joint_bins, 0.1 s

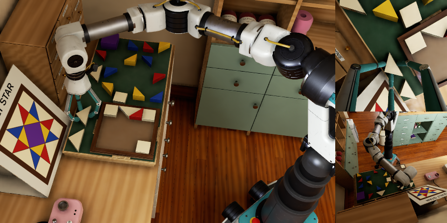R joints 59 77 -55 63 -97 87 89, 496 -641 48, 0 0 -100, 26 96 0, 37, tips 0 -25 199, 22 13 199, -21 12 199. Torso joints 309. Base. Camera 855 156 1165, -43 -44 -79, -77 63 6

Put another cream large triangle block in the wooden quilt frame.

128 128 128 128 128 128 128 28 128 131 127 124 126 127 132 126 127 128 128 128 128
